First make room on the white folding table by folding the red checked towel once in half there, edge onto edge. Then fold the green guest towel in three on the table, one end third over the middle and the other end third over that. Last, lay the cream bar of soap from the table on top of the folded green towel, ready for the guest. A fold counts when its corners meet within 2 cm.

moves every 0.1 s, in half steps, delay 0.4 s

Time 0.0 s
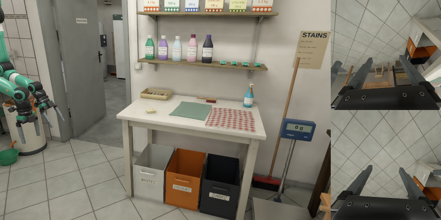C522 R326647509500600500530500595080e284542499 L341646555546588486530500595080e260566581

hold
R523498494497500490500e489512497 L515488488494502493500
R559494482493502473500e482520494 L540468471485504483500
R606482472489502451500e473528491 L572436452477508467500
R644464466487502433500e479520491 L599406443469508452500
R664442471490500422500e479520491 L615380449466504441500
R669422481493496417500e483516492 L619362465467498436500
R657402498497492418500 L615352489473490435500
R642386512500486419500 L608346509477484436500
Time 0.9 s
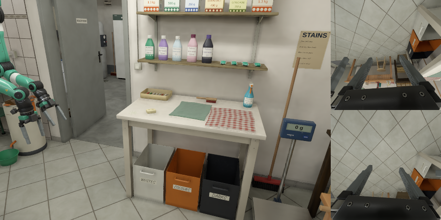C522 R338645506517598496531499595080e282545498 L348639550555580477533505594080e260566581

R624370530504482422500 L598344534479478437500
R606362542507476426500 L591344555482472439500
R586354558508470430500 L578348577485464442500
R564352570509464433500 L568354594486458446500
R541374562506468445500 L548382587489462457500
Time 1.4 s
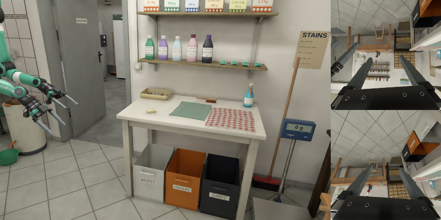C522 R371626504569572495522486597080e279548496 L373609546585541467533509594080e263566580

R522412544504478462500 L528422567493472473500
R507450527503486479500 L513460542496480486500
R501468520503490487500 L506476530498486492500
R499474519502490491500 L505480526498488494500
R498474517502490491500e493506498 L504480524498488494500
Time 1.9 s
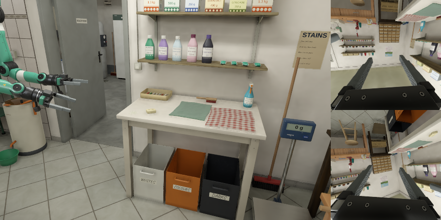C522 R387597516593533516491477597080e275551495 L388579562599501488512510599080e267566580

R498474517500490492500e493508498 L505480526498488492500
R500474516500490492500e495508497 L506480523498490492500
R501474518500490492500e498506499 L505480526498490492500
R500474516502490491500 L507478525498490494500
R500474516502490491500 L505478526498488494500
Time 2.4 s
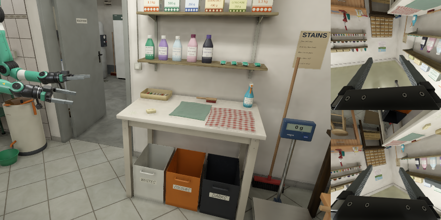C522 R387590521594523524482476595080e274551495 L389573569600495499502511599080e268565580

R494460531502484485497 L506468546496480491497
R481428563502468475500 L503448592492462484500
R462402593500452467500 L499432637489444480500
R442394610495438464500 L488434667485430483500
R420408614490432470500 L474452676480424493500
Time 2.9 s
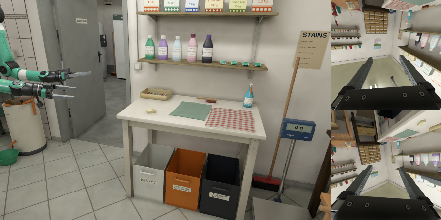C522 R387585524594517531473477594080e273553494 L391569574599490507495513599080e269566579

R403430610483428475500 L461478676474420505500
R391456599476428486500 L450502664469422514500
R386484579465430495500 L443528645463426524500
R386512555457436503500 L440548619457432534500
R394536528449446509500 L440566588451442544500
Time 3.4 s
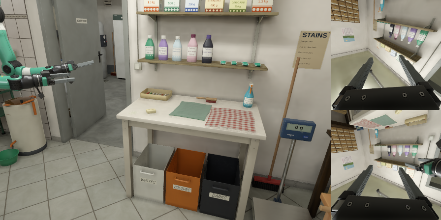C522 R377566545577499564436490576077e271554493 L389557605586483549456525586077e274565579

R404554498442456517500 L446576553447454551500
R418564470436468523500 L452580521442468556500
R431568442433482528497 L460576490439482557497
R445564415430496533500 L468568463437496558500
R456556402434506532500 L474554449441508553500
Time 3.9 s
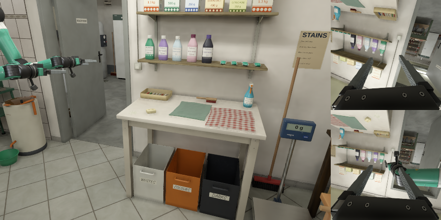C522 R353565558540521589408507540077e269555492 L377565632551518584415529545077e285562580

R469540405446512529500 L481536445450514544500
R479526427462512520500 L488522456464514530500
R489514457478508512500 L493510473480508518500
hold
hold
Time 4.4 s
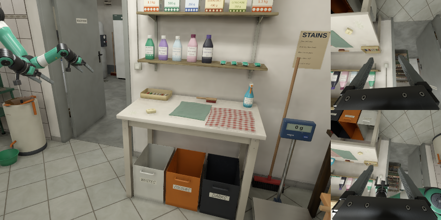C522 R339579542523570567405502531074e269555491 L369580627525571566405504531074e298556582

hold
hold
hold
L500502500
R500508500e500508500 L500508500e500508500
R500518500e500518500 L500518500e500518500
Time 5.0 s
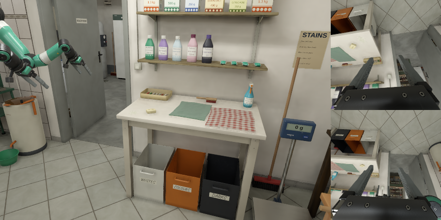C522 R338581536521577560406500534074e270555491 L368581623521578558406500534074e300555583

R500530500e500532500 L500530500e500532500
R500540500e500542500 L500540500e500542500
R500552500e500550500 L500552500e500550500
R500562500e498554501 L500562500e498554501
R500564500e496556499 L500566500e496556501
R500560500e498554501 L500560500e498554501
R500554500e500552500 L500554500e500552500
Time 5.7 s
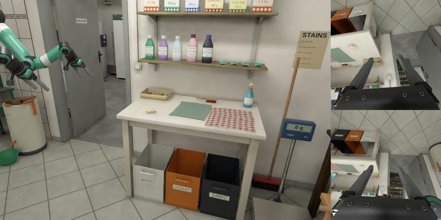C522 R338587536521577560406500534074e270561491 L368587623521578558406500534074e300562583

R500552500e500552500 L500550500e500552500
R500552500e500552500 L500552500e500552500
R500550500e500552500 L500550500e500552500
R500548500e500552500 L500548500e500552500
R500550500e500552500 L500550500e500552500
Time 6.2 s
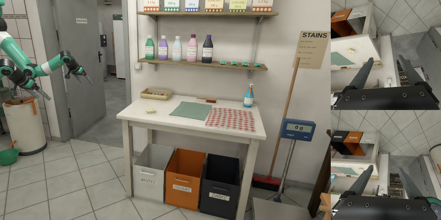C522 R338599536521577560406500534074e269571491 L368599623521578558406500534074e300571583

R500554500e500552500 L500554500e500552500
R500554500e500552500 L500554500e500552500
R500554500e500552500 L500554500e500552500
R500550500e500552500 L500550500e500552500
R500550500e500552500 L500550500e500552500
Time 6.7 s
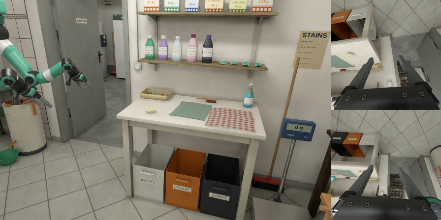C522 R338610536521577560406500534074e269582491 L368610623521578558406500534074e300582583

R500550500e500552500 L500550500e500552500
R500550500e500552500 L500550500e500552500
R500552500e500552500 L500552500e500552500
R500552500e500552500 L500552500e500552500
R500552500e500552500 L500552500e500552500
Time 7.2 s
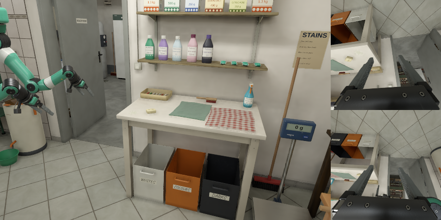C522 R338621536521577560406500534074e269593491 L368621623521578558406500534074e300594583

R500552500e500552500 L500552500e500552500
R500550500e500552500 L500550500e500552500
R500546500e502550499 L500546500e502552501
R500538500e504550501 L500538500e504550501
R500528500e504536501 L500528500e504536501
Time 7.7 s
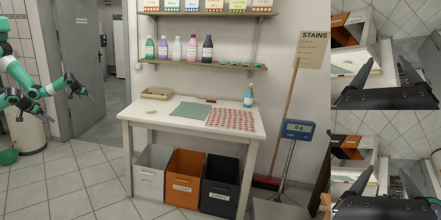C522 R338633536521577560406500534074e269607491 L368633623521578558406500534074e300607583

Re502520501 Le502520501
hold
hold
hold
R500502500 B501501500
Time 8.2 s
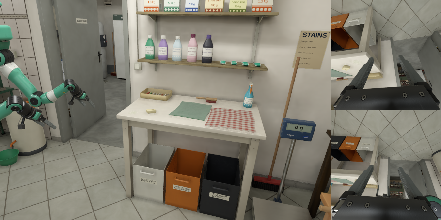C522 R338642536521577560406500534074e270615491 L368642623521578558406500534074e300616583

B505502500
B509504500
B513507500
B517509501
B521511501
B525513501
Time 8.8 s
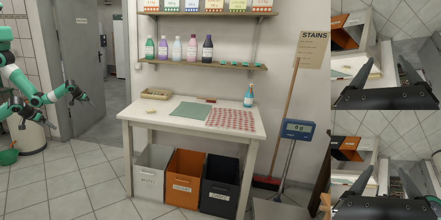C522 R339642537521577560406500534074e271616491 L369642624521578558406500534074e301616583

L502500499 B529516500
B533518501
B536519501
B540520501
B543522501
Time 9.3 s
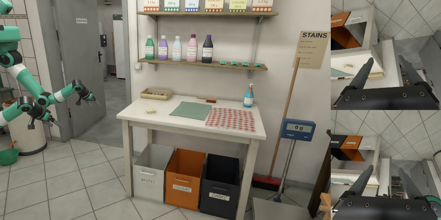C522 R350642539521577560406500534074e281616493 L380642626521578558406500534074e311616585

B546524501
B549526501
B553528501
B555529501
B558530501
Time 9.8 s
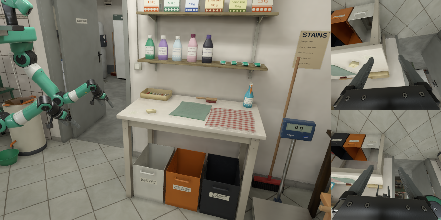C522 R373642543521577560406500533074e302616497 L402642630521578559406500534074e332616589

B560531502
B562533502
B563534502
B565535501
B567535501
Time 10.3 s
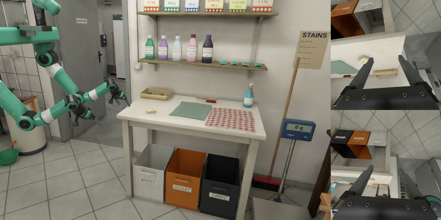C522 R403642549521577560406500533074e333616502 L433642636520578559406500533074e362616595

B569536502
B569536502
B570537502
B570537501
B571537502
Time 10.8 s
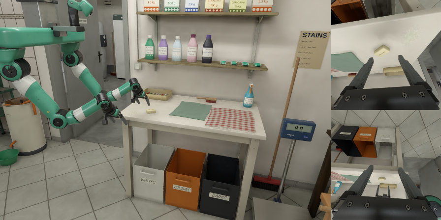C522 R441642557521577560405500533074e370616510 L470642644520578559406500533074e399616602

B571537502
B571537502
B570537501
B569537501
B568536502
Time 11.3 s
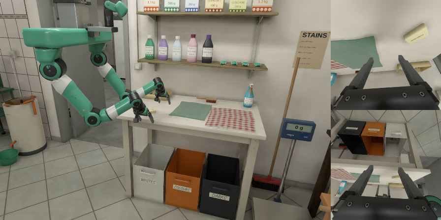C522 R481642565520577560405500532074e410616518 L509642653520578559405500532074e438616610

B567535502
B566535502
B564534501
B563533501
B561531502
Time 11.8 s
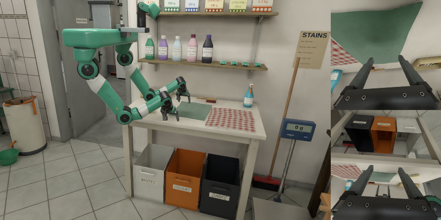C522 R521642574520577560405500531074e450616526 L548642662519578559405500532074e478616618

B558530502
B555529501
B553528501
B550527501
B547525501
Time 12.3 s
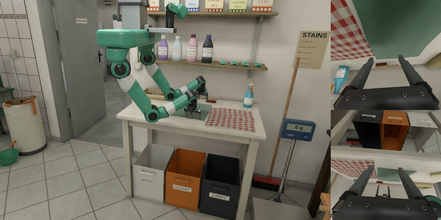C522 R557642582519577560405500531074e487616533 L584642670519578559405500531074e514616626

B544523501
B540521501
B537519501
B533518501
B530516501
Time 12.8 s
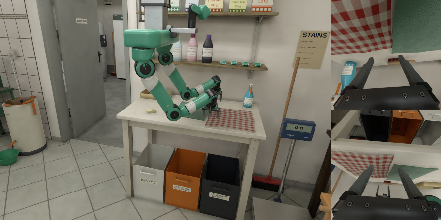C522 R585642588519577560405500530074e517616540 L612642676519578559405500531074e544616633

B526514501
B522511501
B518509500
B514507500
B510505500
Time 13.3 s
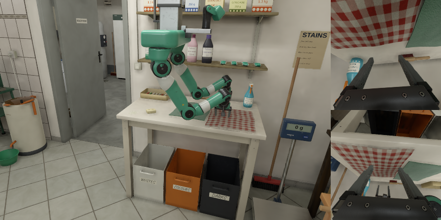C522 R605642593519577560405500530074e537616544 L631642681519578559405500530074e564616637

B505503500
hold
hold
hold
hold
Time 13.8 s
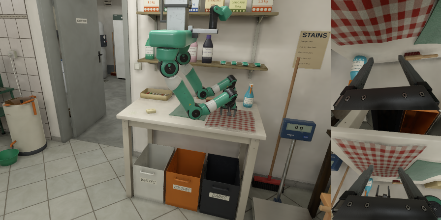C522 R613642595519577560405500530074e547616546 L640642683519578559405500530074e574616640

R517530502502502499500 L520530505502502499500
R534560503 L537560509504502499500
R547580504504502499500 L548580510504504499500
R544578503 L546578509503504497500
R532570502501502498500 L533570506
